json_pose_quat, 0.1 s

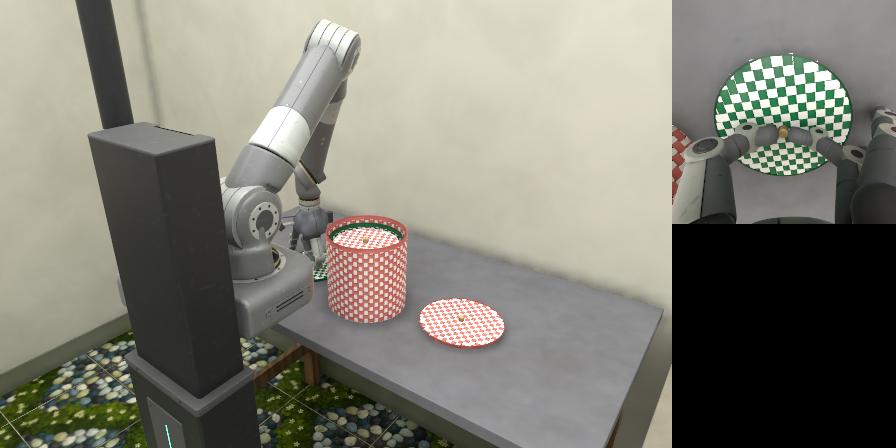R 463 212 13, 0 0 -100, 50 87 0, 10, tips 0 -19 158, 30 114 165, 0 15 159, -30 115 165. Base. Camera -487 -698 718, 69 60 -41, 64 -77 -3
{"arm": {"position": [0.463, 0.212, 0.013], "rotation": [0.000, -0.259, -0.966, 0.001], "gripper": 0.010, "thumb": [0.000, -0.019, 0.158], "index": [0.030, 0.114, 0.165], "middle": [0.000, 0.015, 0.159], "ring": [-0.030, 0.115, 0.165]}, "base": [0.000, 0.000, 0.000]}

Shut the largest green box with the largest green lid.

{"arm": {"position": [0.464, 0.213, 0.024], "gripper": 0.008, "thumb": [0.000, -0.018, 0.157], "index": [0.030, 0.115, 0.165], "middle": [0.000, 0.014, 0.159]}, "base": [0.000, 0.000, -0.001]}
